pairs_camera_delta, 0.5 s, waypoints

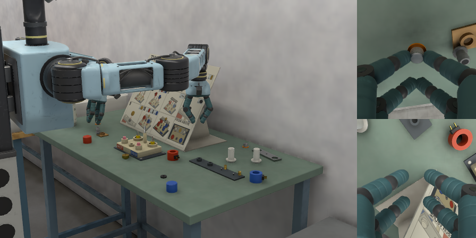R 66 -4 1680, 0 96 27, -100 0 -2, 16, tips 19 -16 131, 19 16 131, -19 16 131, -19 -16 131. L -345 2 1976, -22 96 18, 36 25 -90, 11, tips 19 14 131, 19 -13 131, -19 -6 130, -19 6 130. Base. Camera 1354, -1 -96 -27

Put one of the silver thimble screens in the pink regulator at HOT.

R: position x=+0 y=+0 z=+0 rotation rx=+0.0 ry=-0.1 rz=+0.2 grip=+1 thumb thumb_x=+0 thumb_y=+0 thumb_z=+0 index index_x=+0 index_y=+0 index_z=+0 middle middle_x=+0 middle_y=+0 middle_z=+0 ring ring_x=+0 ring_y=+0 ring_z=+0 | L: position x=+0 y=-10 z=-4 rotation rx=-0.1 ry=+0.0 rz=+0.1 grip=-11 thumb thumb_x=+0 thumb_y=-6 thumb_z=-2 index index_x=+0 index_y=+9 index_z=-3 middle middle_x=+0 middle_y=+6 middle_z=-3 ring ring_x=+0 ring_y=-6 ring_z=-3 | base forward=-1 left=+0 turn_left=+0.0
